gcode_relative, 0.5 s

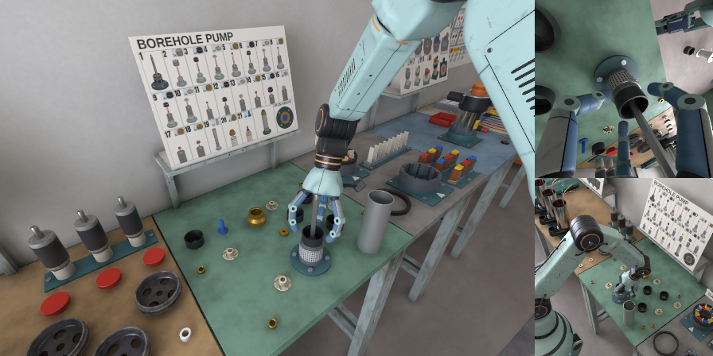R 393 -34 891, -19 33 -92, -47 80 38, 64, tips 0 -28 147, 40 23 147, -40 23 147. Base. Camera 75 308 1336, 70 -46 -55, -57 -82 -3

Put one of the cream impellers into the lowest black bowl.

G91 G1 X7.0 Y-13.4 Z42.7 A-1.0 B-0.6 C-3.5 S50.8
M100 (thumb) 0.0 -3.3 -12.0
M100 (index) -9.3 -5.8 -8.2
M100 (middle) 9.6 -4.9 -8.2
